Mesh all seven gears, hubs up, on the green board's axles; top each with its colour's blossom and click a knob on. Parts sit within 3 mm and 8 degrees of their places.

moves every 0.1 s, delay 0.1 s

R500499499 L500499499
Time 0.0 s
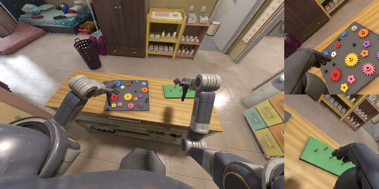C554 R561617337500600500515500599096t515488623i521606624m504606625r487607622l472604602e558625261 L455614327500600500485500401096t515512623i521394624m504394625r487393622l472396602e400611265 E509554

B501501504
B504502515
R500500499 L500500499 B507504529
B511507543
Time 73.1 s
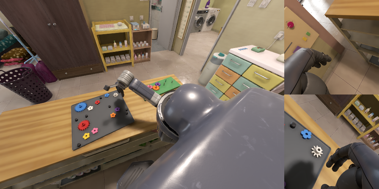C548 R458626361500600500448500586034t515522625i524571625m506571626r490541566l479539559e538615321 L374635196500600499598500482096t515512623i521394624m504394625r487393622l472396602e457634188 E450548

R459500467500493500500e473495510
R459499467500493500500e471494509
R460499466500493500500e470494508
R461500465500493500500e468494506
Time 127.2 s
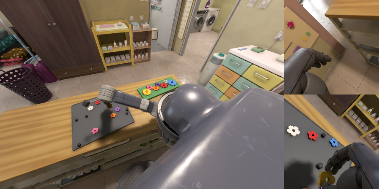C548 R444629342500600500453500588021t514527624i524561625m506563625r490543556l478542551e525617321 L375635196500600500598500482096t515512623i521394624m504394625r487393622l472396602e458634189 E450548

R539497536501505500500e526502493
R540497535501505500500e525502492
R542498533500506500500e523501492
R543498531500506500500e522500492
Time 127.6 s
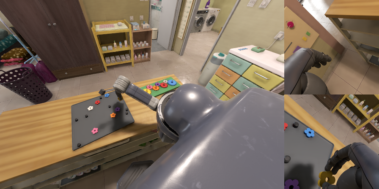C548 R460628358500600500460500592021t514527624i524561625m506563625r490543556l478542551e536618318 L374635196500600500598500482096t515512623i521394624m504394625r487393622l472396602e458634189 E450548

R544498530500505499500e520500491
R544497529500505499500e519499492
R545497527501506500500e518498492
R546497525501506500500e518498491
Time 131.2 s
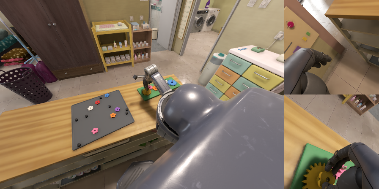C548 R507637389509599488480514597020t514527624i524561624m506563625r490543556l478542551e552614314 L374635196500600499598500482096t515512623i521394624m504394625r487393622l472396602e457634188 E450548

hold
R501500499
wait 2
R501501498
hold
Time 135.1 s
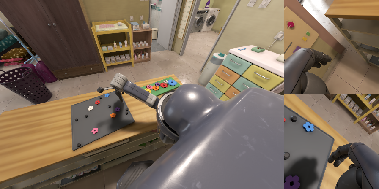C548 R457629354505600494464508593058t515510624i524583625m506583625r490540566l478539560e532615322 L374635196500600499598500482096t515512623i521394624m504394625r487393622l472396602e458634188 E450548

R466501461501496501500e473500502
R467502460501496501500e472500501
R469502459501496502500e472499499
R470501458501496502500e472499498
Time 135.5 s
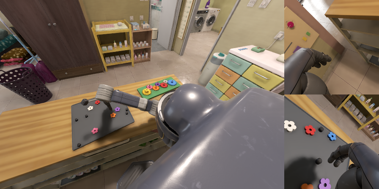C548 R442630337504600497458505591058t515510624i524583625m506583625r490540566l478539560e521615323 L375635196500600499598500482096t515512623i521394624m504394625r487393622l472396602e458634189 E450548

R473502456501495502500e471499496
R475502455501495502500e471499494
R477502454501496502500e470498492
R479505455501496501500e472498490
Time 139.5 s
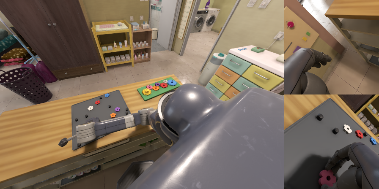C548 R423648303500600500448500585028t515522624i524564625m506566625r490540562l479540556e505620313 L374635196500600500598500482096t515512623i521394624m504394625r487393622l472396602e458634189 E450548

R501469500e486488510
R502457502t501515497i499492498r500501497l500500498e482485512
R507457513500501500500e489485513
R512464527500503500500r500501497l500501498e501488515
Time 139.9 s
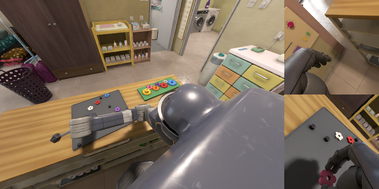C548 R423634305500600500448500586028t515522624i524564625m506566625r490540559l479540554e500616317 L375635196500600500598500482096t515512623i521394624m504394625r487393622l472396602e458634189 E450548

R518479540500504500500e517494514
R523493547500504500500e529501511
R526499549500504500500r500501499l500501498e534504507
R528500548500505500500e534504504
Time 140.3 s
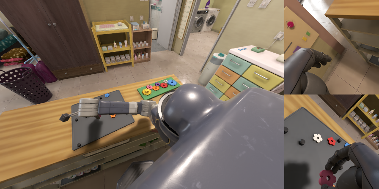C548 R431626323500600500453500588028t515522624i524564625m506566625r490541557l478541552e506613322 L375635196500600500598500482096t515512623i521394624m504394625r487393622l472396602e458634189 E450548

R530500547500505500500e534503502
R532500545501505500500r499502499e533502500
R534500543501505500500e531502498
R535499542500504500500e529502496
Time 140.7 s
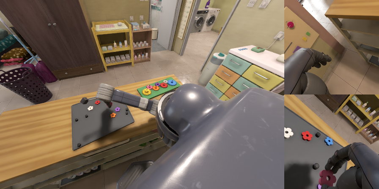C548 R444627343500600500460500592028t515522624i524564625m506566625r490543556l478542551e521615323 L375635196500600500598500482096t515512623i521394624m504394625r487393622l472396602e458634189 E450548

R537499541500504500500e528502495
R539500539501504500500e527501494
R540500538501504500500e525501493
R541499537500504500500e523500493
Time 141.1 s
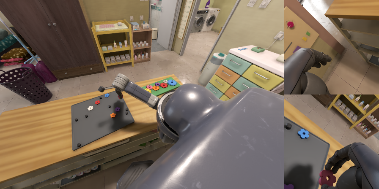C548 R461627361500600500466500594028t515522624i524564625m506566625r489543556l478542551e534616321 L375635196500600500598500482096t515512623i521394624m504394625r487393622l472396602e458634189 E450548

R543499535500505500500e522499494
R544499534501505500500e521498494
R544499533501504500500
R544499532500504500500
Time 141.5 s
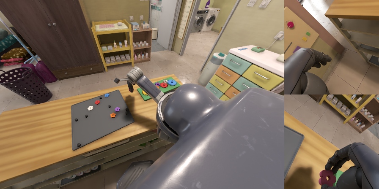C548 R479626377500600500472500596028t515522624i524564625m506566625r489543556l478542551e544615318 L374635196500600499598500482096t515512623i521394624m504394625r487393622l472396602e457634188 E450548

R545499532500504499500
R545499532501504499500e516493498
R545499531501504500500e516491500
R544501530500504500500e513492501
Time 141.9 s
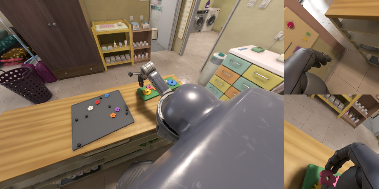C548 R499627391500600500478500597028t515522624i524564625m506566625r489543555l478542551e551614316 L374635196500600499598500482096t515512623i521394624m504394625r487393622l472396602e457634188 E450548

R540508528500504500500e509495499
R533515523501504500500e506499497
R519517513
R506515503
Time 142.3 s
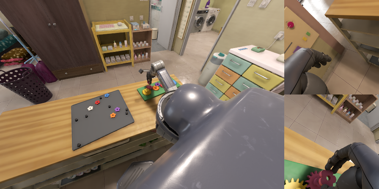C548 R515631403500600500483500599028t515522624i524564625m506566625r489543556l478542551e556611315 L374635196500600499598500482096t515512623i521394624m504394625r487393622l472396602e457634188 E450548

R500509499500500500500
hold
hold
hold
hold
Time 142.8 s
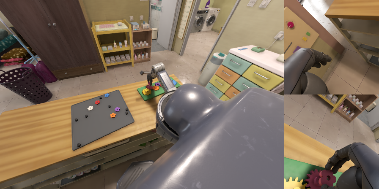C548 R515635403500600500483500599028t515522624i524564625m506566625r489543556l478542551e555613314 L374635196500600499598500482096t515512623i521394624m504394625r487393622l472396602e457634188 E450548

R500499498
R499499497
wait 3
R500499499
R499500499
R499501499
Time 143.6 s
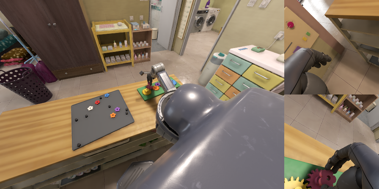C548 R515635403500600500483500599028t515522624i524564625m506566625r489543556l478542551e555613314 L374635196500600499598500482096t515512623i521394624m504394625r487393622l472396602e457634188 E450548

R500503499
R500504499
R500504499
R500504499
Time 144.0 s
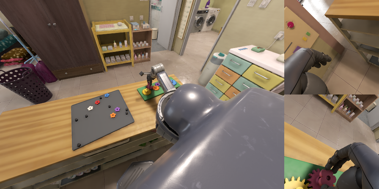C548 R514636403500600500483500599028t515522624i524564625m506566625r489543556l478542551e555613313 L374635196500600499598500482096t515512623i521394624m504394625r487393622l472396602e457634188 E450548

R501504499
R501504498
R500505498
R500507499
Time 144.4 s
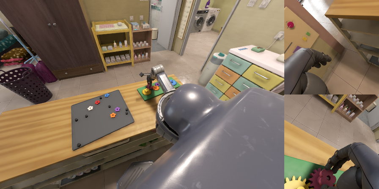C548 R514638403500600500483500599028t515522624i524564625m506566625r489543556l478542551e554614313 L374635196500600499598500482096t515512623i521394624m504394625r487393622l472396602e457634188 E450548

R500505500
R501502499
R501501499
hold
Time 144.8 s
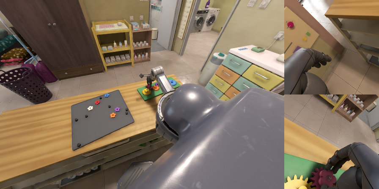C548 R514640403500600500483500599028t515522624i524563625m506565625r489543556l478542551e554615312 L374635196500600499598500482096t515512623i521394624m504394625r487393622l472396602e457634188 E450548

hold
R500500499t501512498i499494498m500495498
Rt500504499i500498499m500498499
Rt500499500i500501500m500501500
Rt500498500i500502500m500502500
Rt500497500i500504500m500503500
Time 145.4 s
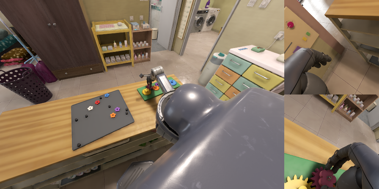C548 R514640403500600500483500599030t514520624i524564625m506566625r489543556l478542551e554615312 L374635196500600499598500482096t515512623i521394624m504394625r487393622l472396602e457634188 E450548

Rt500496500i500504500m500504500
R501498499i500505500m500505500
R501492499t500490500i500514500m500513500r500499502l500499501
R500484499t501492500i499514500m500513500r500498506l501498505
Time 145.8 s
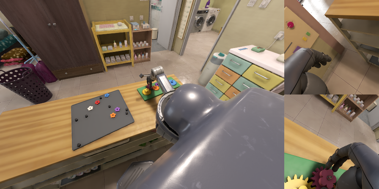C548 R514640403500600500483500599039t514516624i524570625m506571625r489543556l478542551e554615312 L374635196500600499598500482096t515512623i521394624m504394625r487393622l472396602e457634188 E450548

R495473496500499500500t501496500r500498504l501498504
R489466491500497500500r500498506l501499506e504488511
R477473483500491500500r500499505e503492508
R466485475500485500500r500499505l501499504e498499503
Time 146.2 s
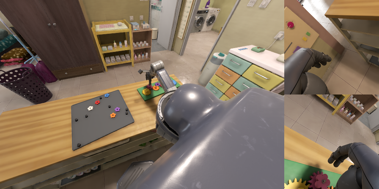C548 R511629400500600500480500598057t515510624i523582625m506583625r490541562l478540556e555612315 L374635196500600499598500482096t515512623i521394624m504394625r487393622l472396602e457634188 E450548

R459494470500482500500r500500502l500500502e494503500
R456498469500482500500r500500501e492504500
R455499468500484500500l500500501e491505501
R456499467500485501500e490504502
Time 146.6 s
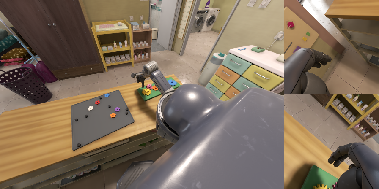C548 R493627388500600500455500589057t515511624i523582625m506583625r490540565l478539559e553612316 L374635196500600499598500482096t515512623i521394624m504394625r487393622l472396602e457634189 E450548

R457499466500485501500e489503503
R458500465500485500500e488502504
R459500463499484500500
R460499462499483500500
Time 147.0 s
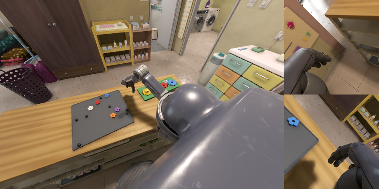C548 R474627373500600501436500577057t515511624i523582625m506583625r490540566l478539560e549614317 L374635196500600499598500482096t515512623i521394624m504394625r487393622l472396602e457634189 E450548

R462499461500482500500
R465499461500481501500e489500505
R469499460500481501500e491499505
R474499461500482500500e491499505
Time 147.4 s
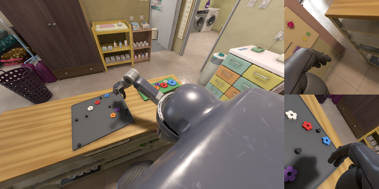C548 R458627356500600500417500556057t515511624i523582625m506583625r490540566l478539560e543615319 L374635196500600499598500482096t515512623i521394624m504394625r487393622l472396602e458634189 E450548

R478499462500482500500e491500504
R482500462500481500500e493500503
R486503463500481501500
R490509466499483501500
